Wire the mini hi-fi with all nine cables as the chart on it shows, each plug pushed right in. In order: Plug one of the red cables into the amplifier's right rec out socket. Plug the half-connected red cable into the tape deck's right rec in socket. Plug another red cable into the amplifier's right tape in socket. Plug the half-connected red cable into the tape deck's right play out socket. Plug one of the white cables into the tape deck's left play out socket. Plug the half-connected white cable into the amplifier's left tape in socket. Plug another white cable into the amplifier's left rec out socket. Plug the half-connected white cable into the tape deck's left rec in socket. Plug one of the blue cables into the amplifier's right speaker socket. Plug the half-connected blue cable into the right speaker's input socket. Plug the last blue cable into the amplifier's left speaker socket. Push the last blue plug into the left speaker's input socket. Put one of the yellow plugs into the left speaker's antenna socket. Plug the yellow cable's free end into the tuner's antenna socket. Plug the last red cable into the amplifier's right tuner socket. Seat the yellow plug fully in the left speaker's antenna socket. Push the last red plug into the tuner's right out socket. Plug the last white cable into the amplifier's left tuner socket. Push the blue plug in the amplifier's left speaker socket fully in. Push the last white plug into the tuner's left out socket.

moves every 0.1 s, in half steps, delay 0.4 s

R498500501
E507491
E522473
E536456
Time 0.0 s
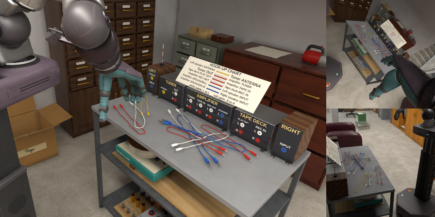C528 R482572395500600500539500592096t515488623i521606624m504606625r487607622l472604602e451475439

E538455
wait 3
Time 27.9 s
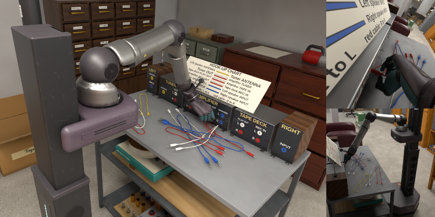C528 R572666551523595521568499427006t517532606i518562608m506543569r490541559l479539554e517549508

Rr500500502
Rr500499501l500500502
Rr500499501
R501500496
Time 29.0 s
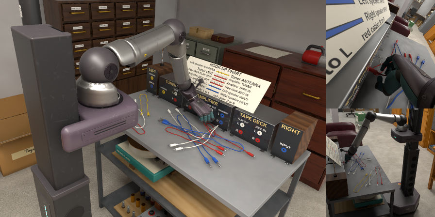C528 R571666550521596519569499428007t517531606i518563608m506543574r490540566l478539559e517549508

R500498497500500500500t500497500i500494499
Rt501500499i500498498l501500500
R501498499t502512493i502489492m500500498r500500498l501500498
R504496504t503520488i504483487m500500497r500500497
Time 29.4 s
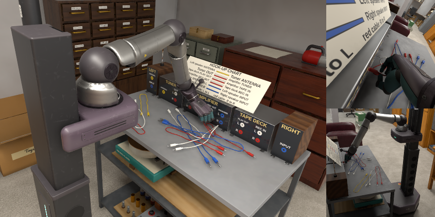C528 R571666550521596519569500427000t517536606i519557608m506543574r490540566l478539559e517549507

R509492508t503521487i504481486m500500497r500500497l501500497
R515490514t503521486i504480485m500500497r500500497e497510506
R519490518t504522485i505479483m500500497r500500497l501500498
R520490519t504523484i505478482m500500497r500500497l500500498
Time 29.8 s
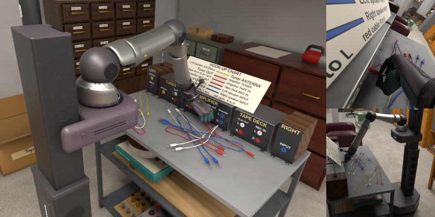C528 R571667550521596519569500427000t518537605i520552607m506543573r490540565l479539558e517549507

R522490521t505523484m500500497r500500497l500500498
Rt506524484i506477481m500500497l500501498
Rt507524483i506476479m500500497r500501498
hold
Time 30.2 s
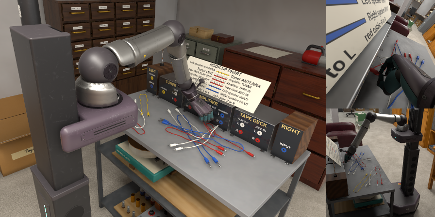C528 R571666550520596518568500427000t516538605i519552608m506543569r490540562l479539556e517550508

Rt508525482i506475478m500501498l500501499
Ri507474477r499501499
Rt509526481l500501499
R515492514
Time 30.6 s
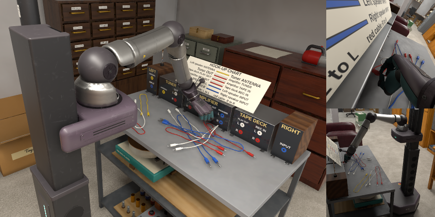C528 R572666551520596518568500427000t513539605i519553609m507544565r490540559l479540553e517551508

R509494505t508518488i505482484m500500502r500500501l500500501
R501498499t506503497i501499494m500500504r500500504l500500503
R500498497t505490502i499512499m500500507r500499504l501498506
R501498496t504487503i498514500m500499505r500499507
R500498494t502487503i498514501m500500503l500499504
R496498493t500495500i499505500m500500505r500500502
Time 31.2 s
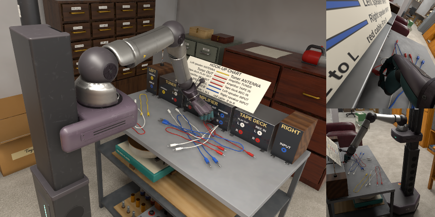C528 R572666551520596519568500427000t513539605i519553609m507544564r490541558l478541553e517551508

R496490493t500500499r500500501l500500501
R498484493i500498500
R499466483500506500500
R503450467503514500500
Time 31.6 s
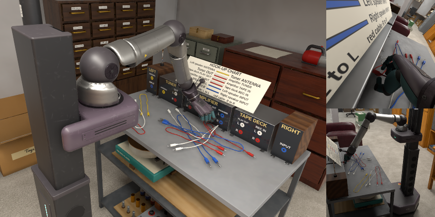C528 R572666551521596519569500427015t518526607i517568607m507544571r490540565l478539559e517550508

R515438443506530500500
R529440420508546500500
R545452405511560500500
R556466399511568500500
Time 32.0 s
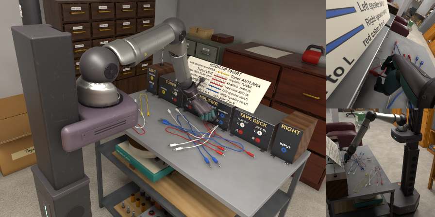C528 R572663549521596519568500426014t518527606i517567607m507544575r490540566l478539559e517547507

R562478396513572498500e538496456
R565488396513572498500
R566494395513574495500
R566500395511574494500
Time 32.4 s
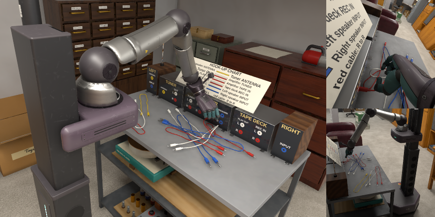C528 R575655540525595518552503414014t518527606i517567607m507544575r490540566l478539559e520539502

R566506395510574493500
R565510396510572493500
R563516400508570491500
R559520408508566491500
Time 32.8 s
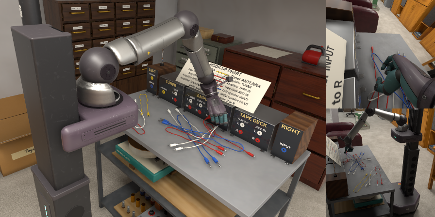C528 R587653521534593512510510401014t518527606i517567607m507544575r490540566l478539559e527539494

R550524421505556491500
R539526435504546493500
R525524455503532494500
R515520473
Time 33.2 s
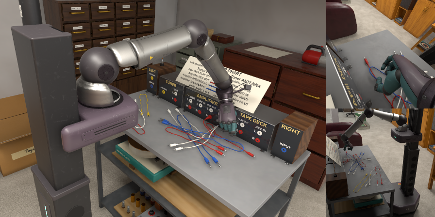C528 R598655505541591502471515406014t518527606i517567607m507544575r490540566l478539559e534545487

R508512486501508499500
R503506494
R500502497500502500500
hold
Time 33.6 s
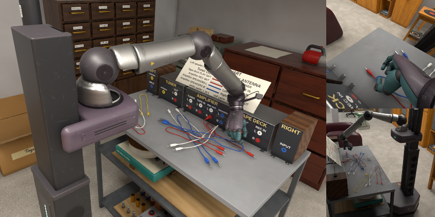C528 R604659495543590494449519416013t518527606i517567607m507544575r490540566l478539559e539553482

hold
hold
hold
hold
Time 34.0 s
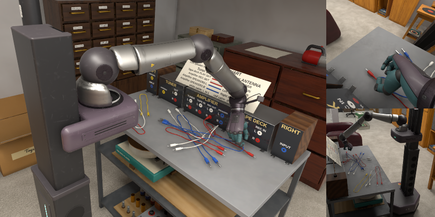C528 R605660494543590493447519417013t518527606i517567607m507544575r490540566l478539559e539556481

R497498500
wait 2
R505508494
R515518487500498500500
R528538479
R536552473500496500500
R532558478
R522556482
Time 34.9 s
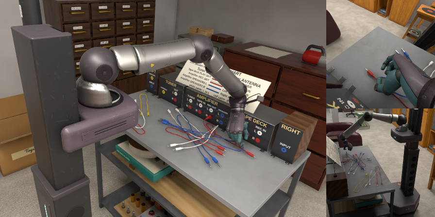C528 R605660494544590493447519417013t518527606i517567607m507544575r490540566l478539559e539556481

R510544490
R503530494
hold
hold
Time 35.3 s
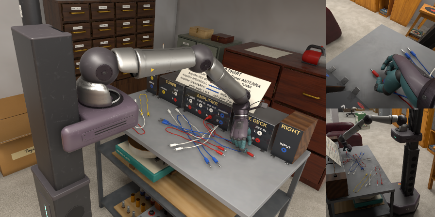C528 R610667491543590493448519416013t518527606i517567607m507544575r490540566l478539559e540566480

hold
Ri500501501
hold
Ri500501502
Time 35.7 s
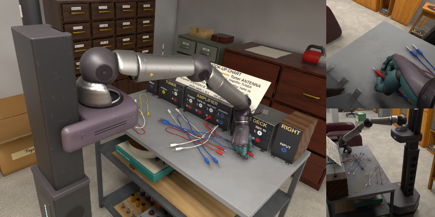C528 R612673490543590493449519416013t518527606i517566607m507544575r490540566l478539559e540573479

R500504500t500505500i500496501
R500506500496498502500
R500510500493498504500i500496501
R499510501489500506500t500502500i500496501
R497508500489500506500i500496501
Rt500498500i500496501
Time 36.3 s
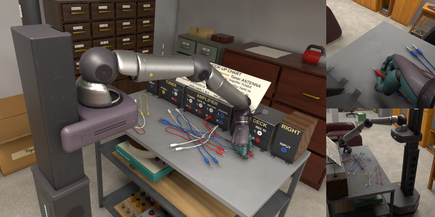C528 R612673490543590493449519416012t518528606i518566607m507544575r490540566l478539559e540573479

Rt500497500i500496501
Rt500497500i500499501
Rt500507497i500497498m500500498r500500499l501500499
Rt501514494i502492495m500500497r500500497l501500497
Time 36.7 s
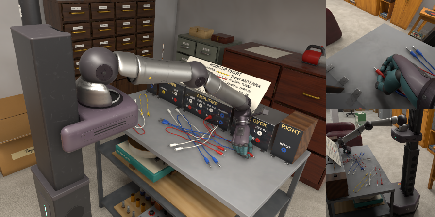C528 R612674489541591489449513415004t518532607i518559607m507544575r490540566l478539559e538581481

Rt502518491i503487492m500500497
Rt502514494m500500497r500500497l501500497
R499502499t502515493i503486492m500500497r500500497
R497498500t502514493m500500497l500500498
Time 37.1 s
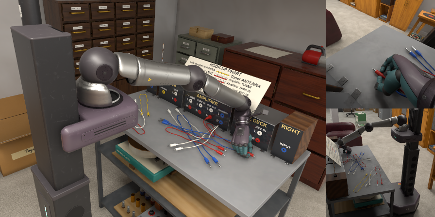C528 R612674489540591487449511415006t518530606i519556607m507544575r490540566l478539559e537584482

R497492500m500500497r500500497l500500498
R496484499m500500497l500500498
R497472497i503485490m500500497r500501497l500501498
R497450497500494503500t501509495i502488492m500500497l500501498
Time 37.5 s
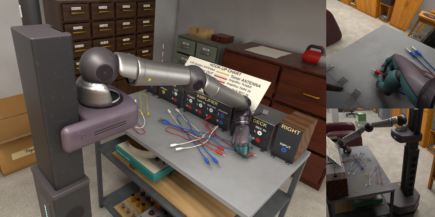C528 R612674489540591487449510415000t518536605i519556607m507544570r490540562l479539555e537584482

R494430497500484506500t501505498i502492496m500500497r500501498l500501498e513396501
R490428499499464510500t501504498i500493495r500501498
R484436496498444514500i498494496m500501498l500501499
R483458495496426516500r499502499
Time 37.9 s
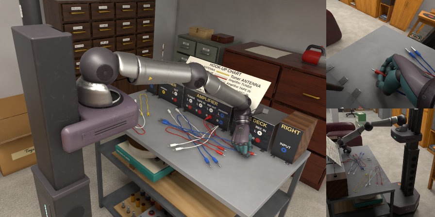C528 R612672490540591487449511415000t518536605i519556607m507544566r490540559l479540553e538580481

R484472493495418514500t501507497i501492495
R486486495493414513500t501509496i502490494
R487492496493412510500t501510495i502489493
R491496497493412507500t501509496i502490493
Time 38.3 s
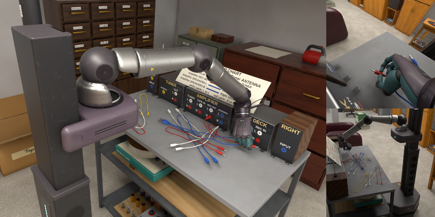C528 R611662490538592493462508408000t518535606i519556607m507544563r490541556l478541551e540562481

R494500500493412507500t501507497i501492494e484446499
R500508506493416504500t502505498i497494496
R509516514493422504500
R521526525494436503500
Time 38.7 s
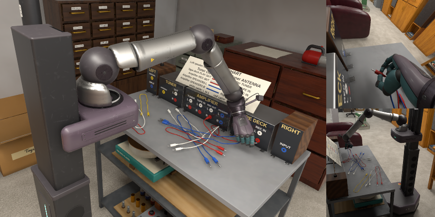C528 R609659490531595506507504400001t518535606i520556607m507545562r490543556l478542551e538546479

R529534533496452502500
R529532530t501507497i500492495
R525524523500486500500t501506497i500493495
R513514512t501505498
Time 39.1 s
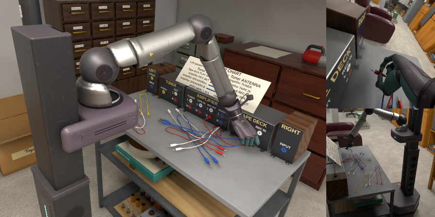C528 R609660491523596515551501414001t518535606i520556607m507545562r490543556l478542551e536539479

R506506505
hold
hold
hold
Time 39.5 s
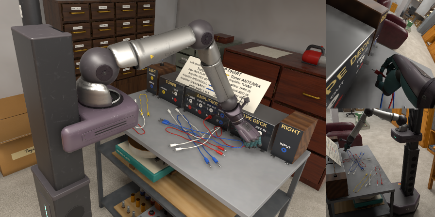C528 R613665496519597517568500427001t518535606i519556607m507545562r490543556l478542551e538544479

R506498505497494500500
R514498511496490502500
R520500516496486504500
R523500516496486504500
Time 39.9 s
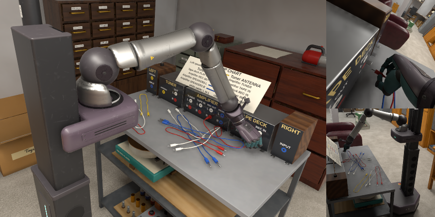C528 R614666497518597518569501427001t519534606i519556607m507545562r490543556l478542551e538546479

R519500515
R517498514
R516496515
R515498514
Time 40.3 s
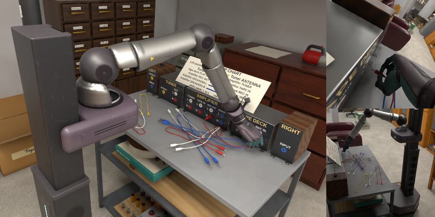C528 R615666498517597517571500429001t519534606i519556607m507545562r490543556l478542551e539547479

hold
hold
Rt501507497i502492494
Rt501509496i502490493
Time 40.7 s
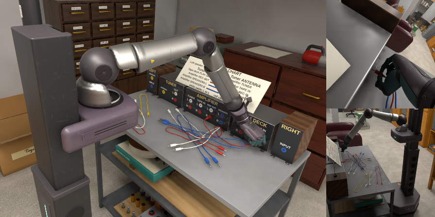C528 R619666501515598516574500433001t519534606i519556607m507545562r490543556l478542551e540550477

Rt501510495i502489492
Rt502512495i503487491
Rt502513494i502486490
Rt503514494i502485489
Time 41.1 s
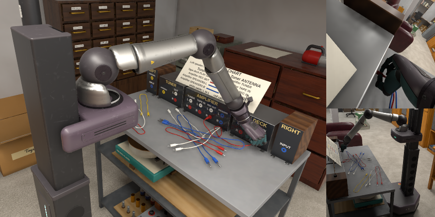C528 R620666501515598516574500433001t518534606i519556607m507545562r490543556l478542551e540551477

Rt503514493
hold
R502496504t503518490i504482485
R505496510t504519490i505481485
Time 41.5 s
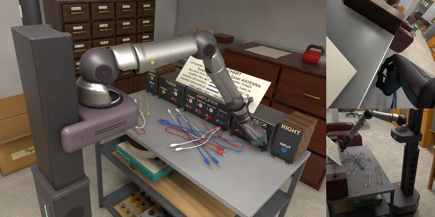C528 R621667501515598516574500433001t517535606i519556607m507545562r490543556l478542551e540551477

R509494517t504521489i505479484
R511494521
R511494521
R511494521500498500500
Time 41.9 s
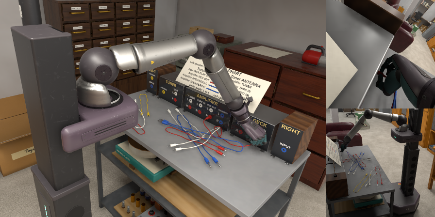C528 R620666502515598516574500433000t517535606i519556607m507545562r490543556l478542551e540551477

R512494519
hold
R509494517t505521486i505480485
hold
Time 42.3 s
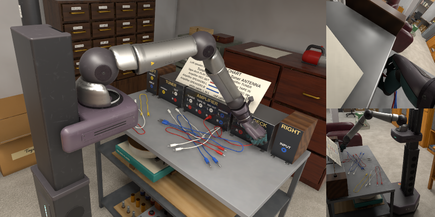C528 R621666503515598516574500433000t516536606i519556608m507545562r490543556l478542551e541553477

hold
R500496506t503513493i503487492
R499498499t500502499i500497499
R497498497t500498500i500501500
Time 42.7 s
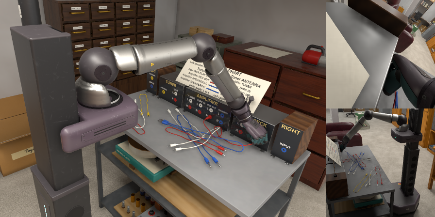C528 R622666504514598516574500433000t516536606i519556608m507545562r490543556l478542551e541554477

Rt500496501i500503500
Rt500496500i499504500
R494498495501502499500
R480498484505510494500t501500500i500503500m500500501
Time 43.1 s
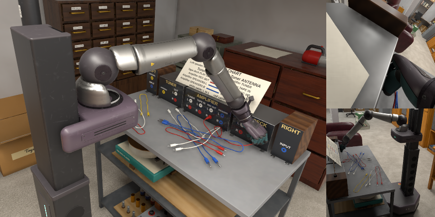C528 R622666504514598516575500433000t515536606i518557608m507545562r490543556l478542551e541554477

R468496473510516490500t501500500m500499505r500497503l500499501
R469498474510516490500t502500500m500499506r500498506l501498505
R480496481m499500506r500499505l500499504
Rm499500506r500500503l501499506
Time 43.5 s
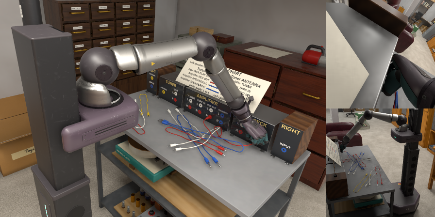C528 R622666504515598516574500433007t515531606i518561608m507545562r490543556l478542551e541553477

Rm500499505r500500502
Rm500500502r500500502l501499504
Rm500500502r500500502l500500502
Rt500505500i500494499r500500503
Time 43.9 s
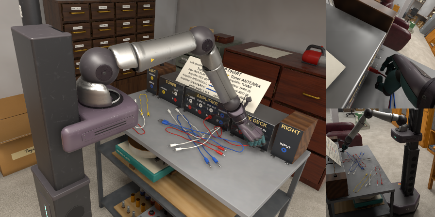C528 R618666500521596519569500428007t517531606i518563608m506544569r490541561l478540555e539549479

R500500500
Ri500495500
Ri501495500
Ri501495500
R499500499t500501500i501495499
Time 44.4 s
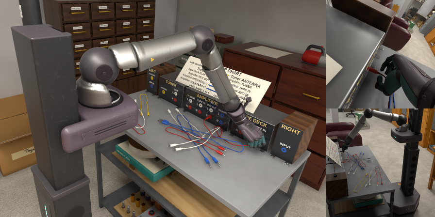C528 R618666500521596519569500428005t517533606i518561608m506544574r490540564l478539559e539548479

Rt500503501i500499500
R499500501t500503500
R500498503t500499500i500499500
R503496506t501503498i501495498m500500499r500500499l501500499
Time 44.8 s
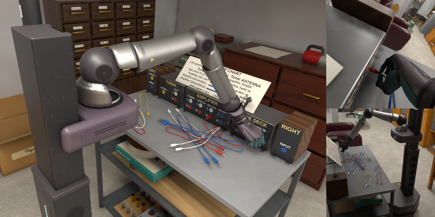C528 R618666500521596519569500427000t517537606i519554608m506544574r490540566l478539560e539549479

R507494510m500500498
R510494515r500500498l500500498
R513492521t501504498i500494497m500500498
R512494519t501505497i501493496
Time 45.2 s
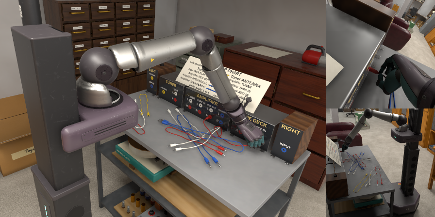C528 R618666500521596519569500427000t517538607i519554608m506544574r490540566l478539560e539549479

R509494520t501506497r500500499l501500499
R509494520i502492495m500500499
R509494520503498500500t501507497r500501499
Rt501508496i501491494m500500499r500501499l500501499
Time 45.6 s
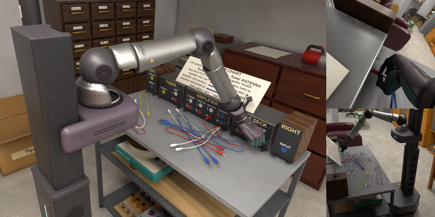C528 R619666501521596519569500427000t517537606i519554609m506544572r490540564l478539558e539550479

hold
Rt502509495i502490493m500500499r500500499
hold
R509494517t502507496i502491495
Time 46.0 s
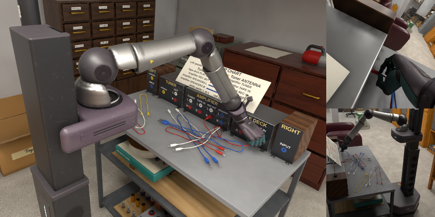C528 R619666501521596518568499427000t517537606i520554609m506544571r490540563l479539557e539551479

R503496508t501502499i501497499
R500498500t500499500i500501500m500500501e496494507
R499498499t499496500i499503500
Rt500494501i499505500
R497498497t500493502i498512500m500500502r500500502l500500501
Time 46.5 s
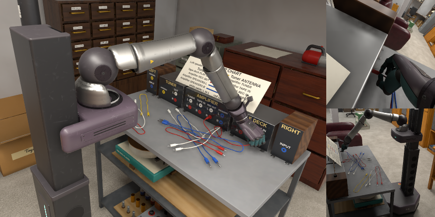C528 R619666501520596519568500427000t517538606i519554609m506544569r490541562l479540556e540550479

R497496497t501495500i499512499m500500502l500499502
R496492496i499506499m500500502r500500502l500499503
R493484496500502500500i500499500m500500502r500500502
R483468492500508500500r500500502
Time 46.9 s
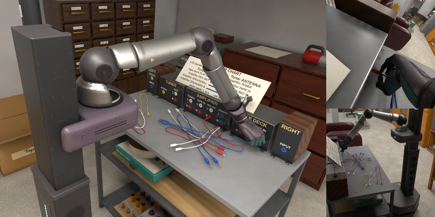C528 R619666502520596520569500428003t517533606i518558608m506544570r490541562l479540556e539549480

R470454485500518500500
R450446480503534500500m500500501
R429446477504550498500
R417456477507564498500
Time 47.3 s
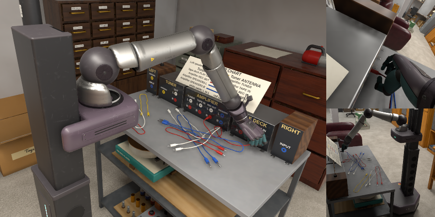C528 R619665501520596520569500427011t517530606i517566607m506544573r490541564l478539559e539548480

R410466479507572498500
R410478479507578498500
R410484482506578497500
R409490483506580497500e485492519
